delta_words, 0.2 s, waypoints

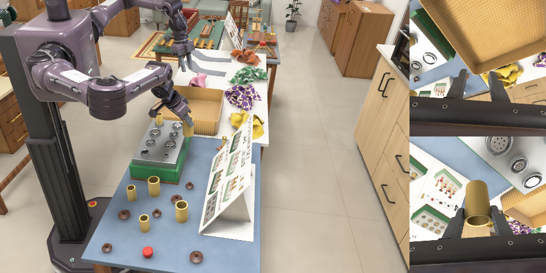R -51 698 1085, 40 87 30, -61 0 79, 44. L -67 631 1450, 20 96 -17, 65 0 76, 36. Base. Camera 937, 2 58 81, 100 -3 0

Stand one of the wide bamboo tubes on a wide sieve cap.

R left 18 down 9 away 50 ccw 4 close 9 L right 0
